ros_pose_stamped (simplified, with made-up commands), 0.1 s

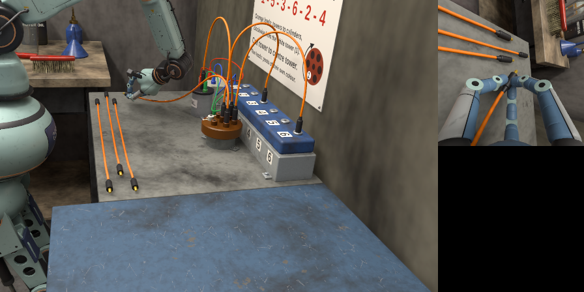R 361 264 50, -52 63 -58, 48 77 41, 9, tips 0 -15 146, 7 4 143, -12 9 146. Base. Camera 192 -1217 552, 30 86 -42, 95 -29 8
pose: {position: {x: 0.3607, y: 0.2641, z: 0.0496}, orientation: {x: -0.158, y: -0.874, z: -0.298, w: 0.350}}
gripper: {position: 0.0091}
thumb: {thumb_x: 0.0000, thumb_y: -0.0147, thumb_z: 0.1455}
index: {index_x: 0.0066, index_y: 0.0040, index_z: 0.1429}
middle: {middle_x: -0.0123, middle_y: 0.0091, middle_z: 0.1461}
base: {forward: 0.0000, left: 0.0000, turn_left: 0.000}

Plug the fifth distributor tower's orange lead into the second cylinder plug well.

pose: {position: {x: 0.3633, y: 0.2642, z: 0.0731}, orientation: {x: -0.163, y: -0.886, z: -0.285, w: 0.328}}
gripper: {position: 0.0000}
thumb: {thumb_x: 0.0000, thumb_y: -0.0081, thumb_z: 0.1428}
index: {index_x: 0.0056, index_y: 0.0020, index_z: 0.1419}
middle: {middle_x: -0.0050, middle_y: -0.0002, middle_z: 0.1413}
